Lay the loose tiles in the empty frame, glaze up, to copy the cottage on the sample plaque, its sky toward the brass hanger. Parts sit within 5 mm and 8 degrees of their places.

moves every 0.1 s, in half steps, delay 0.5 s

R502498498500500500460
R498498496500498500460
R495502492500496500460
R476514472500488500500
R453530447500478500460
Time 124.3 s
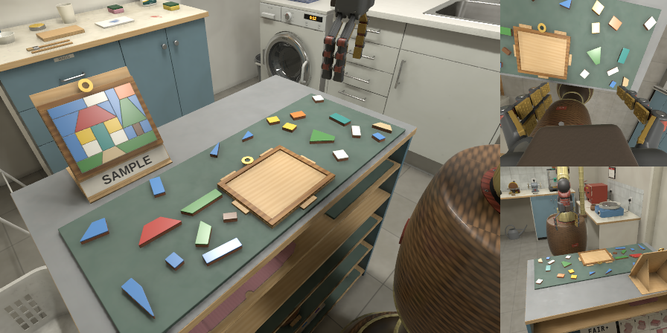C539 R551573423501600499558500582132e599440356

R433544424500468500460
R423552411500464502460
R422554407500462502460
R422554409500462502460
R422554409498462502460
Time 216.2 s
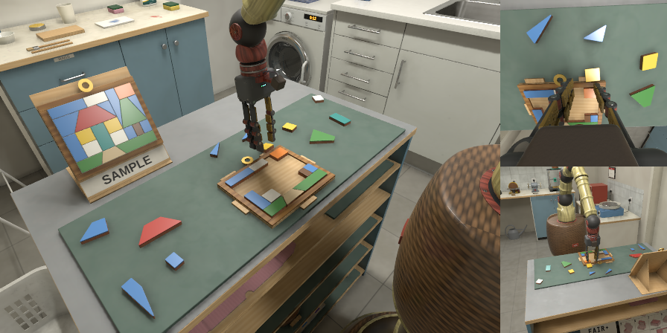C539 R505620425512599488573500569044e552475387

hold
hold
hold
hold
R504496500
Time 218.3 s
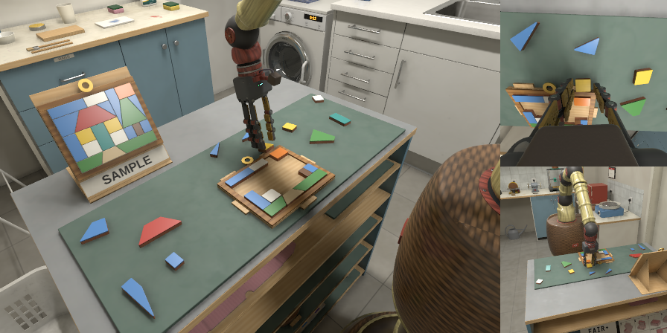C539 R505625433518596479568503573044e549485396

R502498498500500500487
hold
R502496500
hold
hold
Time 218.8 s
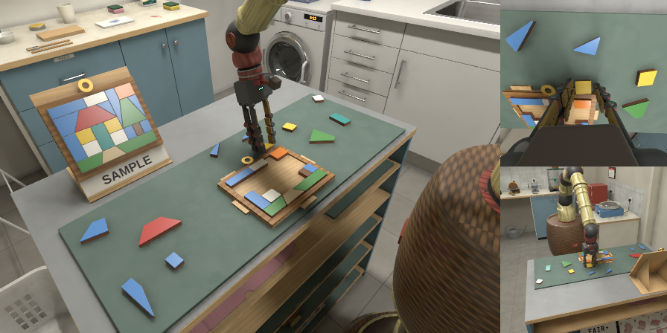C539 R506627433518596479569503572044e548486396

hold
hold
hold
hold
hold
R502488500
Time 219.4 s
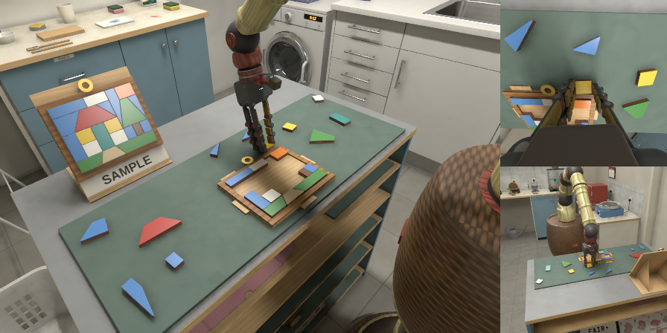C539 R506627433518596479569503572035e548486396

R502478498
R501466492
R501462478502500502500
R497462448508502504500
R495466414511504509500
R493480389515504511500
R492492379515504513500
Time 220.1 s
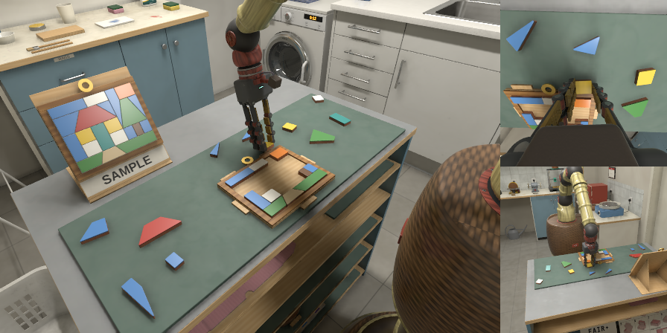C539 R506626433518596479569503572034e549485396

R490506377515504513500
R489510383513504513500
R494512399511504511500
R497510422507504508500
R499506452504502506500
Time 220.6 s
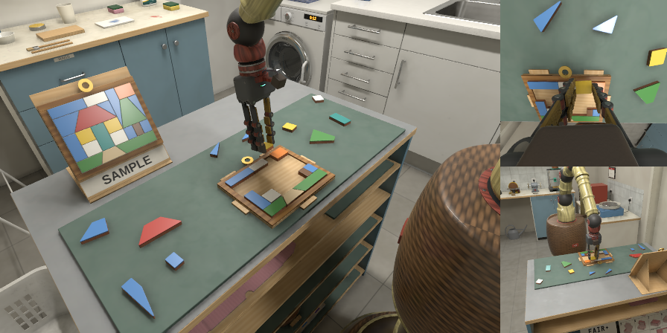C539 R504618418512598486570501571034e553473383

R499502478
hold
R502498500
hold
hold
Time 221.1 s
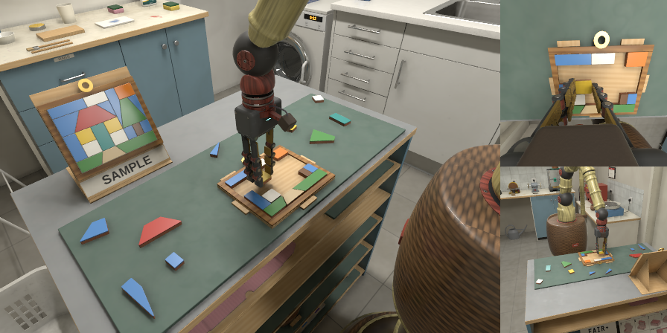C539 R502621391503600499572499569034e555466365

hold
R502502500
R502506500
R502510500
R502508500
R504504500
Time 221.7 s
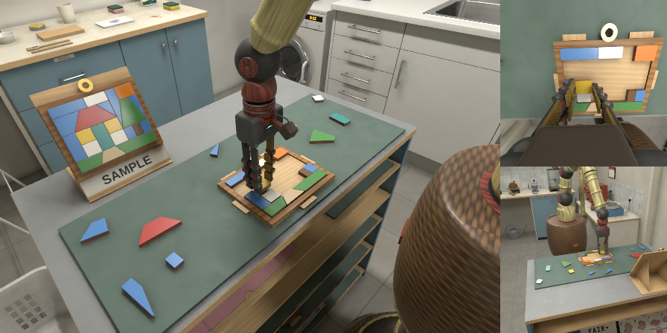C539 R502622388502600499573500569034e555466363

R504500500
hold
R504498498500500502510
R502498498500500502505
hold
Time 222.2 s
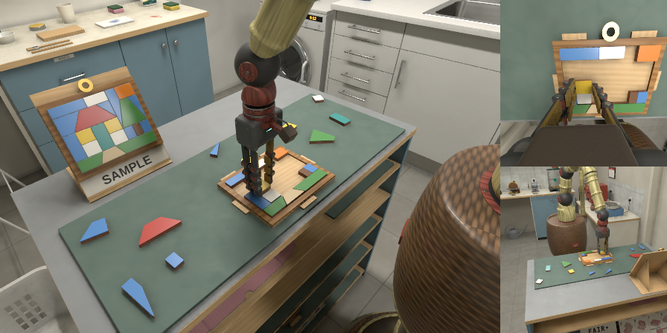C539 R502624388502600499573500569034e553467364

R502496500
hold
hold
hold
hold
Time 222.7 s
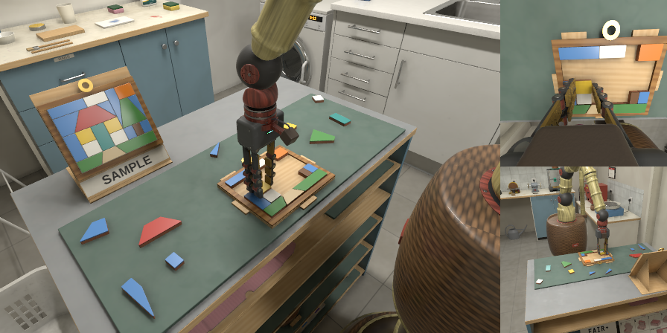C539 R502625387501600499573500569035e553467364

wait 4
R502496502
hold
hold
R504498500
hold
hold
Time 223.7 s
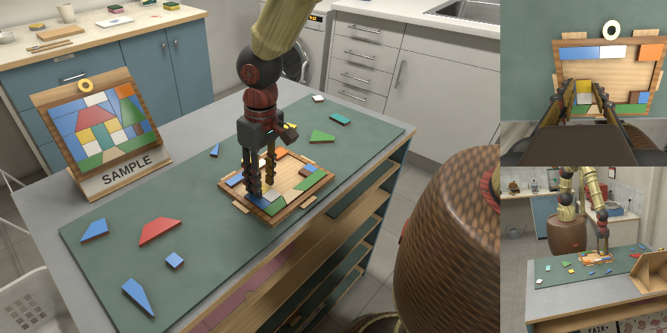C539 R502625387501600499573500569040e553467364

R502488500
R502478500500500500492
R496468496
R489466485
R463474458500498500500
R436486432502496500500
R415494412502494500500
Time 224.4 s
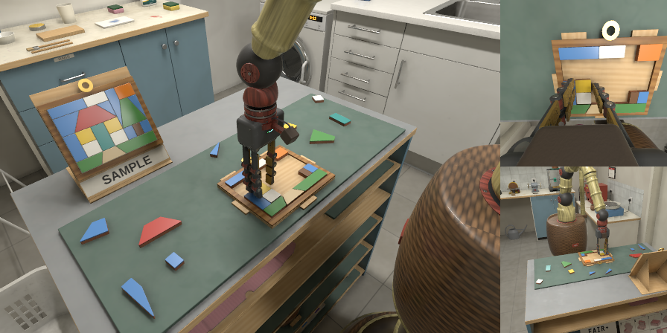C539 R502624387501600499573500569040e554467364

R410498404500492500500
R408500402498492502500
R410502402498494502500
R410506404498494502500
R412510406500494502500
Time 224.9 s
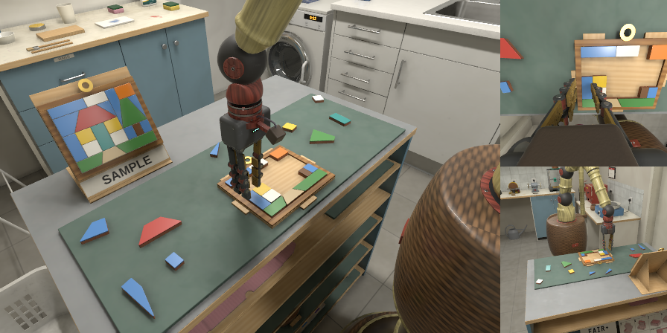C539 R493619378501600500571499570032e553465358

R423512419500494502500
R440510436
R466504462498498504500
R485500483
R500498498498498502500
